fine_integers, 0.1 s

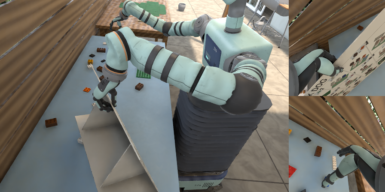R 580 -575 908, 0 0 -100, 84 -54 0, 81, tips 13 -10 103, 18 89 104, 3 90 105. L 561 335 1040, -34 -13 -93, -87 -34 36, 0, tips 13 -34 104, 18 -44 105, 3 -44 105. Base. Camera 528 765 1448, -11 -75 -65, -99 8 9
57965,-57523,90770,-27572,-15000,-12,8060,1272,-1042,10328,1780,8904,10426,345,8966,10526,56061,33510,103968,23340,-15879,-2979,0,1288,-3412,10414,1847,-4362,10455,323,-4400,10543,0,0,0

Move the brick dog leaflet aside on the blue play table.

57997,-57480,90772,-27570,-14999,-12,8060,1258,-1031,10331,1785,8896,10429,337,8961,10529,56238,34231,104312,23648,-15343,-2896,45,1502,-6141,8997,1672,-2786,9616,408,-3267,9909,13,4,0
